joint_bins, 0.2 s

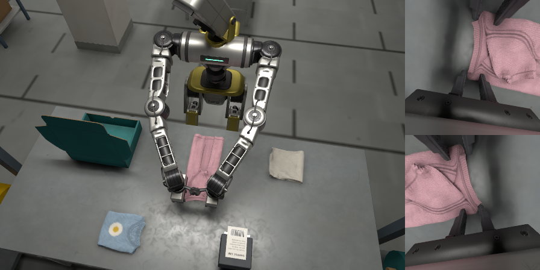R joints 71 0 -81 28 81 -78 -63, 575 -65 14, -6 10 -99, 100 0 -6, 28. L joints 75 -3 -97 25 96 -74 -64, 575 53 15, -6 -10 -99, -100 1 6, 29. Torso joints 426. Base. Camera 1004 83 1207, -53 -8 -84, -15 99 0

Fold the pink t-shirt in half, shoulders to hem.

128 132 127 137 127 127 134 55 128 131 128 134 127 128 131 53 128 128 128 128
